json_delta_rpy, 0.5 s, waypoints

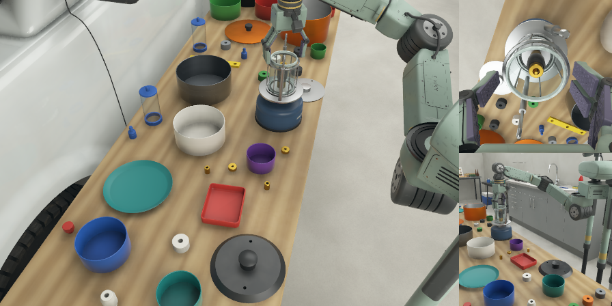R 745 -154 233, 0 0 -100, 51 86 0, 94. Base. Camera 108 636 847, 52 -47 -71, -68 -74 -1

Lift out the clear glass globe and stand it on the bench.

{"arm": {"position": {"x": 0.1, "y": -0.3, "z": -3.4}, "rotation": {"roll": 0.3, "pitch": -0.3, "yaw": 0.3}, "grip": 0.64}, "base": {"forward": -0.1, "left": -0.1, "turn_left": 0.0}}
